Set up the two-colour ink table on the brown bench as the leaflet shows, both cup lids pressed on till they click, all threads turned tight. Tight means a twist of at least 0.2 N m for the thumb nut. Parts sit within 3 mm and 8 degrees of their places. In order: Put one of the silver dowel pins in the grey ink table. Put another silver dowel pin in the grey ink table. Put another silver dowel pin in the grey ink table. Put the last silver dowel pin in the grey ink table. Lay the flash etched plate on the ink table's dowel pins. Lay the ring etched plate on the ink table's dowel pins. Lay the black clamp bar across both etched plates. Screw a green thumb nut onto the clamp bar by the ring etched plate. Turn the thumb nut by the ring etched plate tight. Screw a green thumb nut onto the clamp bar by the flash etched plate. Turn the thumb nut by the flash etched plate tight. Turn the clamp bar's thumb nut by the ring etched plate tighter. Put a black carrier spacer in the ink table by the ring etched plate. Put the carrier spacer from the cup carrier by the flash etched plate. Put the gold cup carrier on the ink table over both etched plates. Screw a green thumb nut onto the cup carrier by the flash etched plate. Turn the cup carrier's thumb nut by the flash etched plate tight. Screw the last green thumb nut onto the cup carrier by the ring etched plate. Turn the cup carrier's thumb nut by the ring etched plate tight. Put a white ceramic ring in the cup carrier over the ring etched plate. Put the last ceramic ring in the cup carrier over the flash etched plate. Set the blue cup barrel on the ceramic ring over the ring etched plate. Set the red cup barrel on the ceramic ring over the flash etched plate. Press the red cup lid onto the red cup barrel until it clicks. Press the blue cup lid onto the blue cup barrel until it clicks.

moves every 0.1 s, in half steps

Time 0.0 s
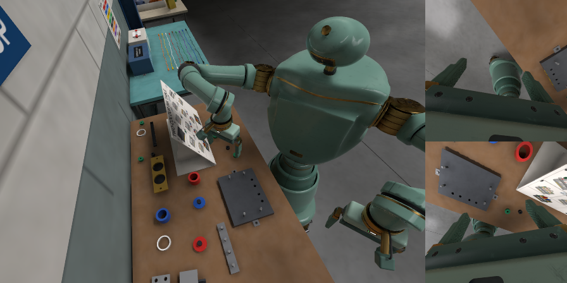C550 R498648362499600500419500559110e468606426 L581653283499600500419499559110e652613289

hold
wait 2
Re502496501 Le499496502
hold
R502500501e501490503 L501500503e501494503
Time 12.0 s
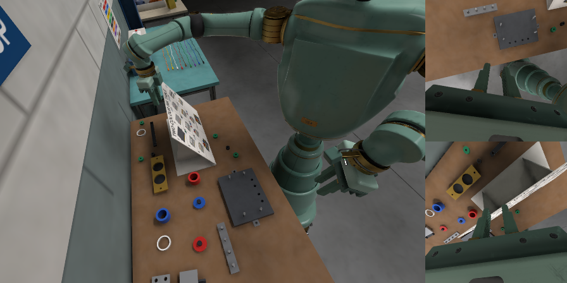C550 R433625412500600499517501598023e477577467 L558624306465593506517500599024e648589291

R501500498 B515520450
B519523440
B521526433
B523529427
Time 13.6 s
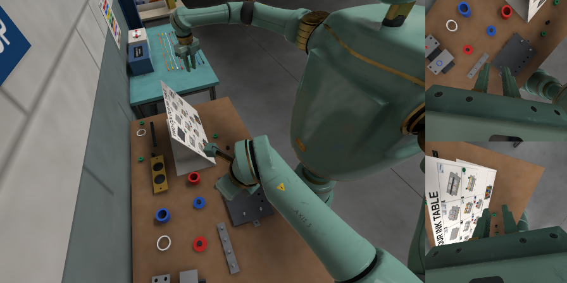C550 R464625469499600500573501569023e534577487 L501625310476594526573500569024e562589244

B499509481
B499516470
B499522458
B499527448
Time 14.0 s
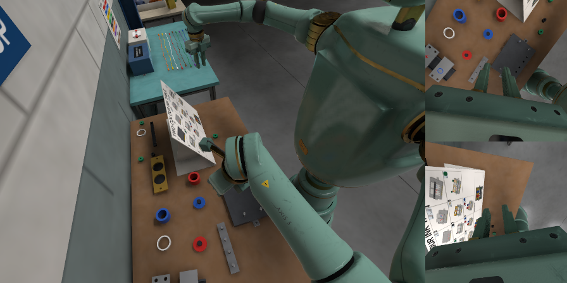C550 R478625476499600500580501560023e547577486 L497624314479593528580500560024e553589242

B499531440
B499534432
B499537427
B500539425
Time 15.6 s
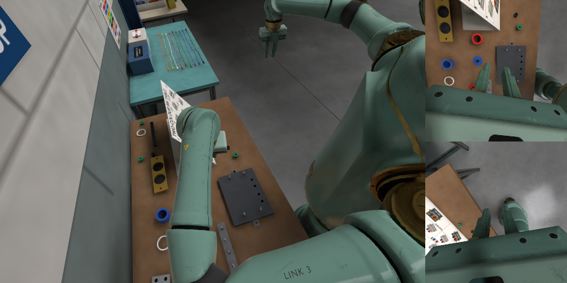C550 R560625484499600500600501506023e625577453 L486624338498593535600500506024e491589248

hold
hold
L503514486497498501500
L506530469496494500500
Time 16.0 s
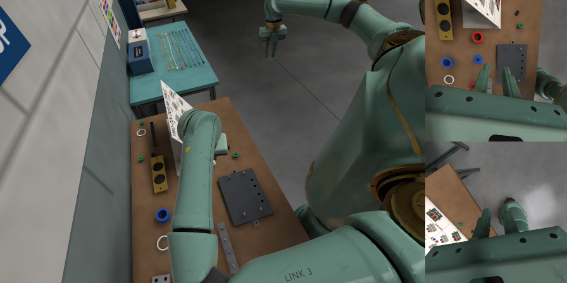C550 R560625484499600500600501506023e625577453 L486626336497594535600500507024e491589247

L508546452494490499500
L510558441491488500500
L514566434489486499500
L514570430488486498500
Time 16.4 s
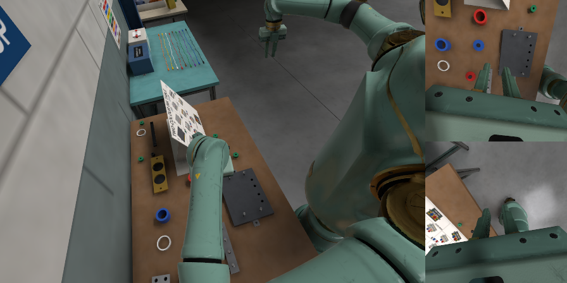C550 R559625483499600500600501506023e625577453 L489640323495596527599500517024e495593237

L512570429488486498500
L512570429489486499500
L515572428489486499500
L515570428489486496500
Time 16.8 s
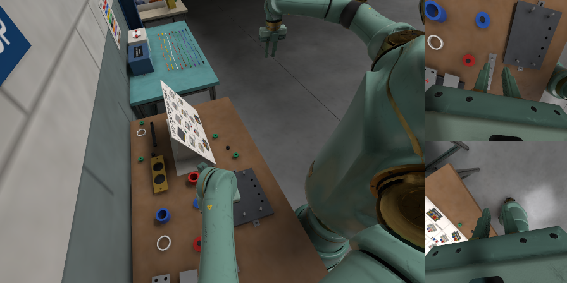C550 R560625483499600500600501506023e625577453 L491656307494598519596500527024e502596227

L515570428489486496500
L515570428488486498500
L514570430488484498500
L514570430489484496500
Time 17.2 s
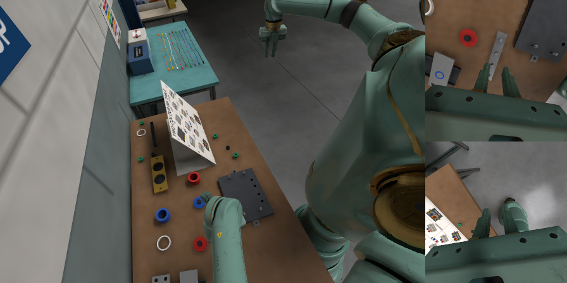C550 R560625483499600500600501506023e625577453 L494672292495599509592501539024e508598219

L516570431491486495500
L515570433491488495500
L511564444490488497500
L509556455492488498500
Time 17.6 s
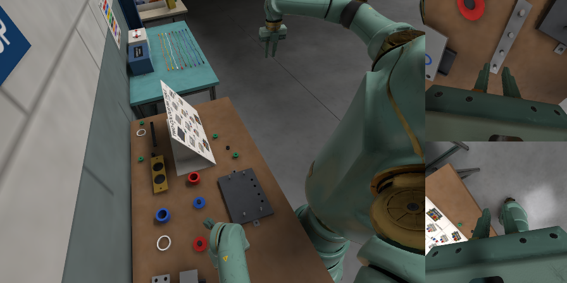C550 R560625483499600500600501506023e625577453 L497687278498600502588501547024e513600214

L507542472494492499500
L504528484497496498500
L503514495498498499500
hold
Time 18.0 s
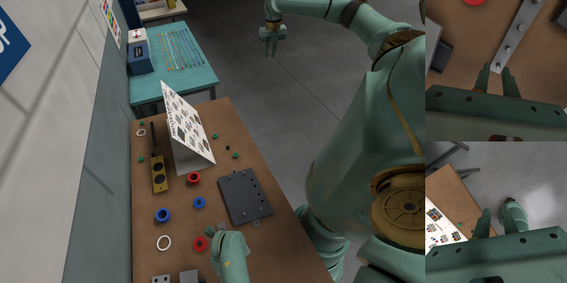C550 R560625483499600500600501506023e625577453 L498692275499600500587501550024e514602214

hold
hold
L507510499500498500500
L512524500500496500500
L507530499
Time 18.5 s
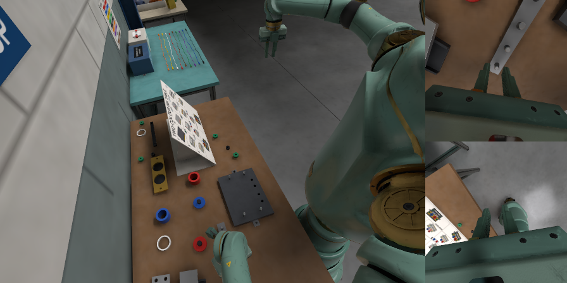C550 R560625484499600500600501506023e625577453 L499694275499600500586501551024e514604215

L503528499502498501500
L503516499
L500504500500500500500
hold
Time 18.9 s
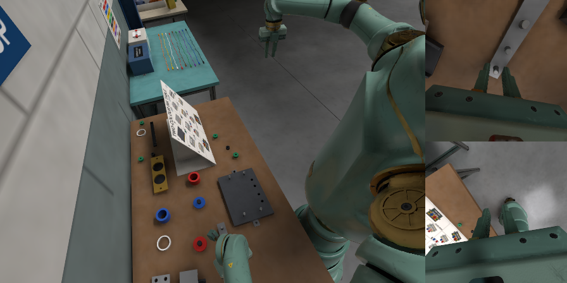C550 R560625483499600500600501506023e625577453 L499699275499600500585501552024e514606216

hold
L500498500500500500476
hold
hold
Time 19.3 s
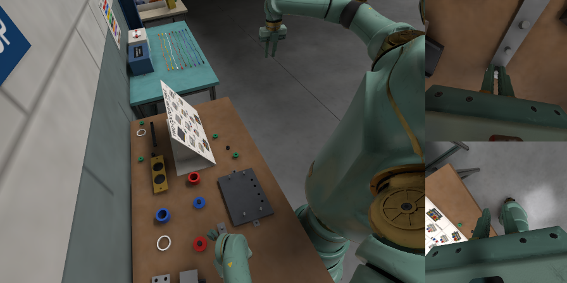C550 R560625484499600500600501506023e625577453 L499699275499600500585501552009e514606216

hold
hold
L500490500
L502478501
L506458510
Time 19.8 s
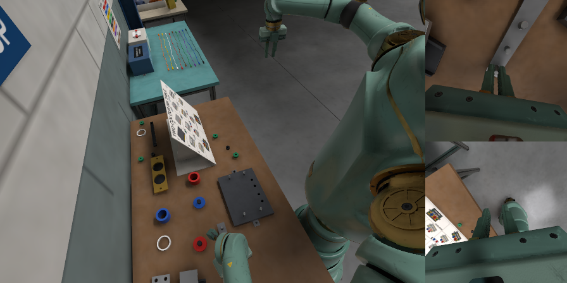C550 R559625483499600500600501506023e625577453 L499697275499600500585501552008e514605215

L515446522
L529450546
L542458572
L550472583
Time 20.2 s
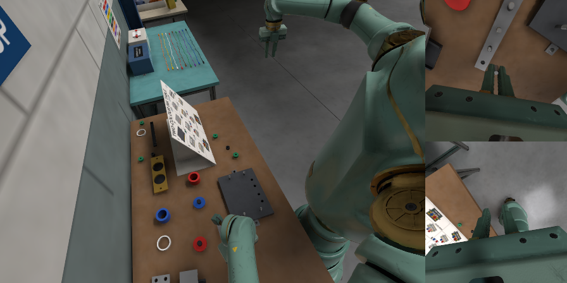C550 R560625483499600500600501506023e625577453 L505686285499600500585501552008e511605218

L553484587
L554490588e470542579
L554492588
L554492588
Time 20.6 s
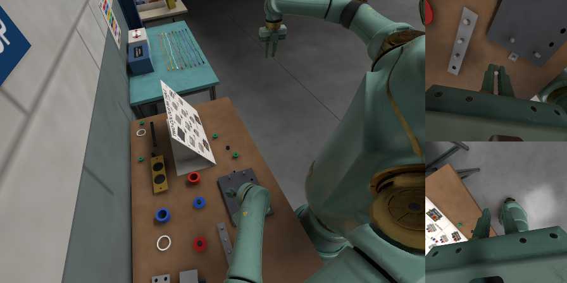C550 R560625483499600500600501506023e625577453 L517683304499600500585501552008e505614235

L554492588
L553498587
L552508584503500499500
L543528567
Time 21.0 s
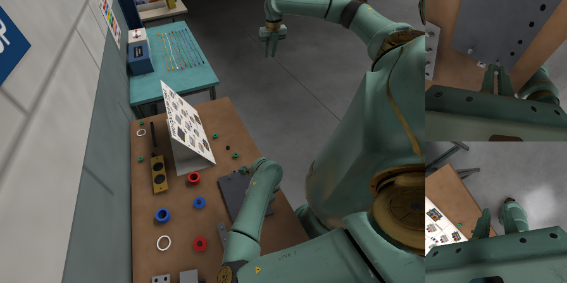C550 R560625484499600500600501506023e625577453 L528683324499600500585501552008e503622257

L531544547
L518544526
L507534508
L500518500
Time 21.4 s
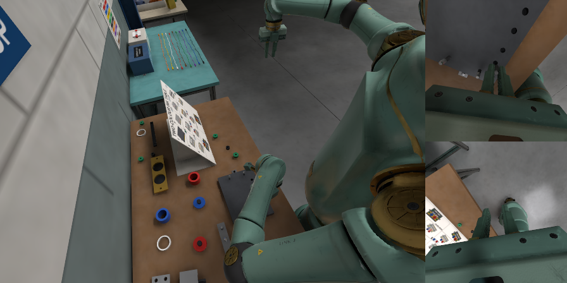C550 R560625484499600500600501506023e625577453 L533692331499600500585500552008e507628264

hold
hold
hold
L501500498
L500504500499500502500
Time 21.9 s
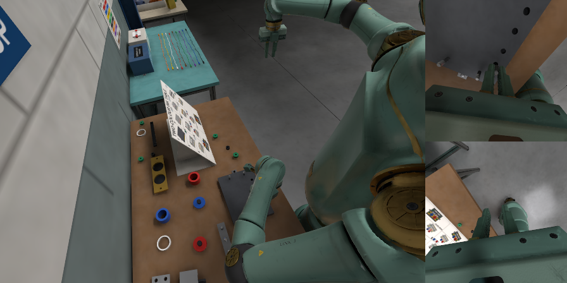C550 R560625484499600500600501506023e625577453 L532693331499600501585500552008e508628264

L498508499
L498508499
L498508499
L500508500
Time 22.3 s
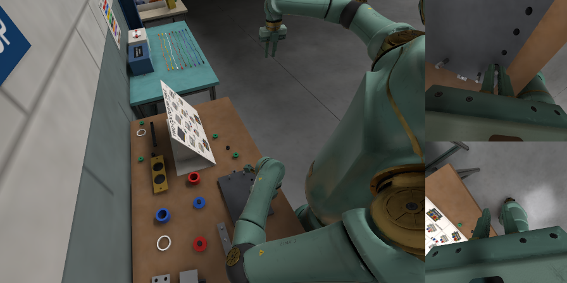C550 R560625484499600500600501506023e625577453 L532695331499600500585501552008e508629264

L500510500
L500510500
L501508498
L501508498
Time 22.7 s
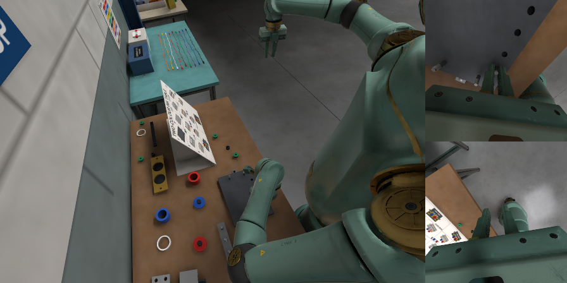C550 R560625484499600500600501506023e625577453 L532697331499600500585501552008e509630264

L500508500
hold
L500500500
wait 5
L500500500500500500511
hold
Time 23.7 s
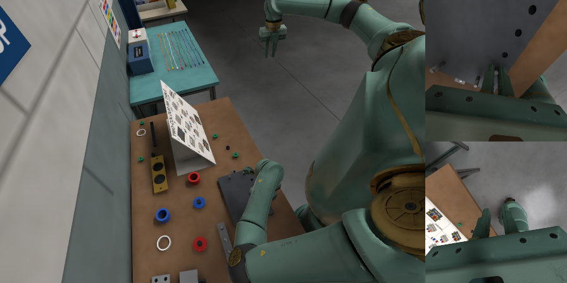C550 R560625484499600500600501506023e625577453 L532698331499600500585501552008e509630264

hold
hold
hold
hold
L501496498
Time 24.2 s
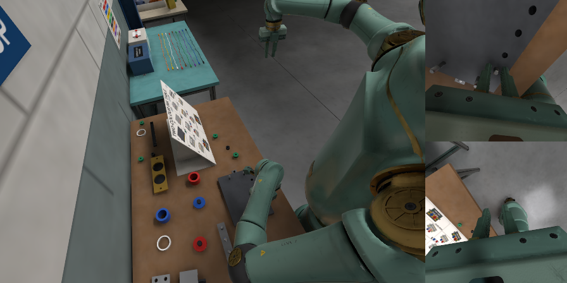C550 R560625484499600500600501506023e625577453 L532698331499600500585501552019e509630264

L501482498
L497464494
L486448481
L473440467
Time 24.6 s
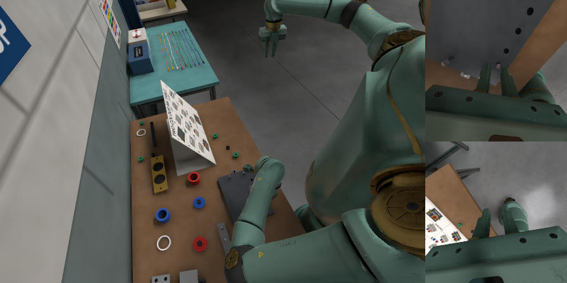C550 R560625484499600500600501506023e625577453 L531691329499600500585501552019e506627262

L458456449
L446476433498500499500
L441494426
L440504423
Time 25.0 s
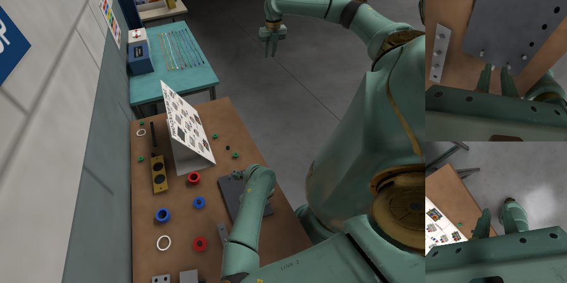C550 R559625484499600500600501506023e625577453 L520684316499600500585501552019e503619246

L440510423
L438512422
L438512422
L441512426
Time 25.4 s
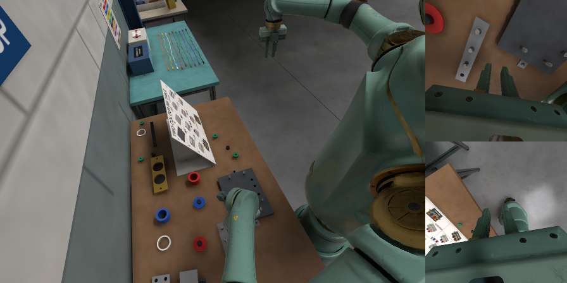C550 R560625484499600500600501506023e625577453 L508686301499600500585501552019e506611229

L449516435
L456520443
L469520462
L484518480
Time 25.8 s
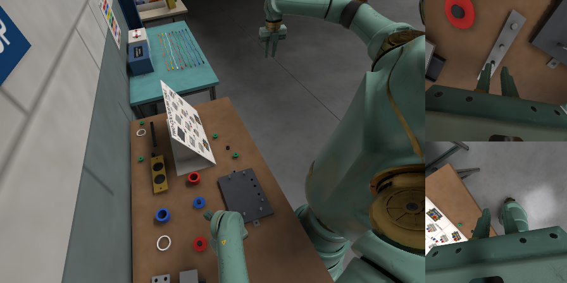C550 R560625483499600500600501506023e625577453 L497691287499600500585501552019e509607222

L494512490
hold
L500500500
hold
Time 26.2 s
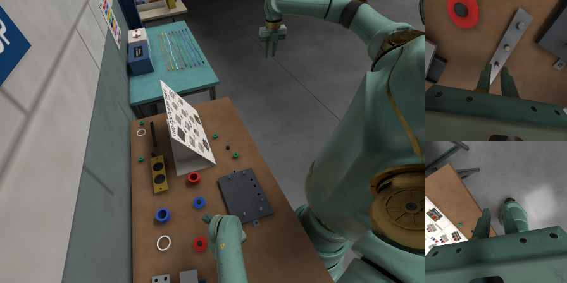C550 R560625483499600500600501506023e625577453 L496692285499600500585501552019e510607221

L502500501500500500504
L503508499
L504518500
L503526499
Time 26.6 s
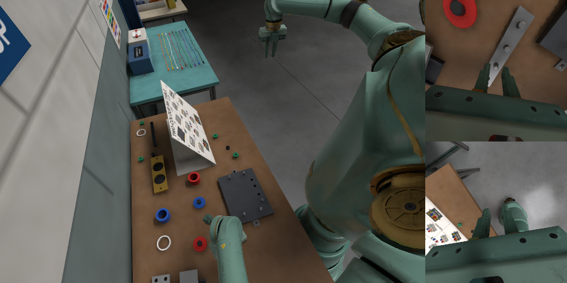C550 R560625483499600500600501506023e625577453 L496695286499600500585501552023e510608222

L500528500
L500518500
hold
hold
hold
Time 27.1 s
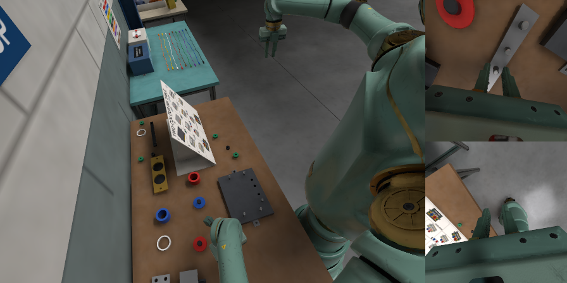C550 R560625484499600500600501506023e625577453 L496698286499600500585501552023e510610223

L501500498500500500476
hold
hold
hold
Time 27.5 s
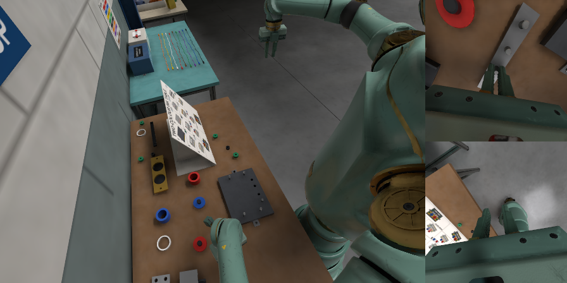C550 R560625484499600500600501506023e625577453 L496699285499600500585501552008e510610223

L500496500
L500484500
L501468503
L505448507
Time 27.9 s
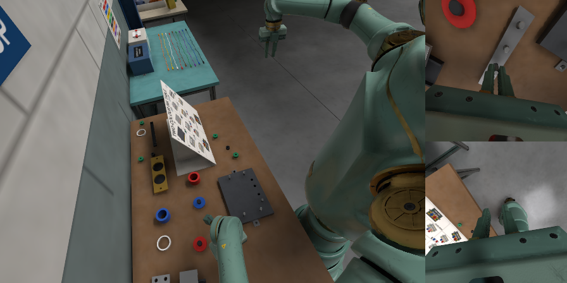C550 R559625483499600500600501506023e625577453 L497694286499600500585501552008e510609222

L510432515
L522438538
L538452560
L548474575
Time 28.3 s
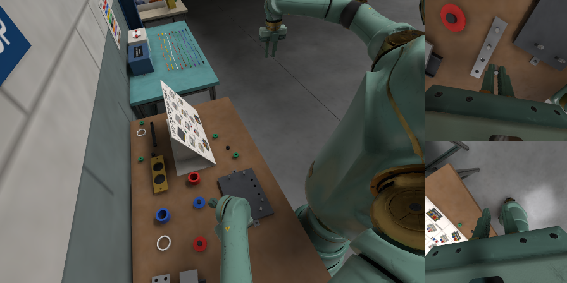C550 R560625483499600500600501506023e625577453 L503681296499600500585501552008e507607225

L552496579
L554508583
L554512580
L553512582
